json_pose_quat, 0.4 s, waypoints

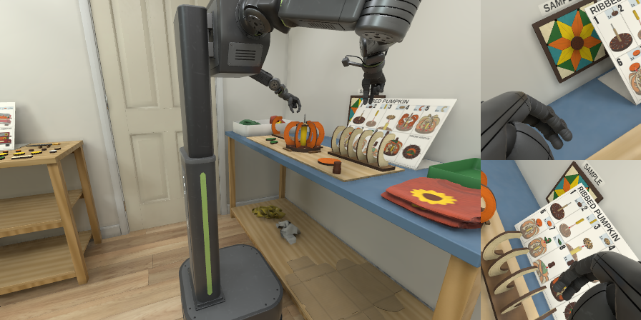R 487 -212 1062, 0 0 -100, 86 52 0, 44, tips 13 11 104, 20 68 105, 5 68 106, -9 34 55, -18 33 50. L 540 319 995, 5 -33 -94, -100 4 -7, 21, tips 12 -23 104, 19 -56 105, 5 -56 105, -8 -34 55, -18 -33 50. Base. Camera -237 -845 1088, 33 90 -28, 94 -35 -1
{"right": {"position": [0.487, -0.212, 1.062], "rotation": [0.001, -0.491, -0.871, 0.001], "gripper": 0.044, "thumb": [0.013, 0.011, 0.104], "index": [0.020, 0.068, 0.105], "middle": [0.005, 0.068, 0.106], "ring": [-0.009, 0.034, 0.055], "little": [-0.018, 0.033, 0.050]}, "left": {"position": [0.540, 0.319, 0.995], "rotation": [0.095, 0.677, -0.716, 0.139], "gripper": 0.021, "thumb": [0.012, -0.023, 0.104], "index": [0.019, -0.056, 0.105], "middle": [0.005, -0.056, 0.105], "ring": [-0.008, -0.034, 0.055], "little": [-0.018, -0.033, 0.050]}, "base": [0.000, 0.000, 0.000]}

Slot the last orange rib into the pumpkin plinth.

{"right": {"rotation": [0.000, -0.491, -0.871, 0.001], "little": [-0.018, 0.032, 0.051]}, "left": {"position": [0.541, 0.400, 0.997], "rotation": [0.062, 0.856, -0.489, 0.159], "gripper": 0.020, "index": [0.020, -0.056, 0.105], "middle": [0.005, -0.055, 0.105]}}
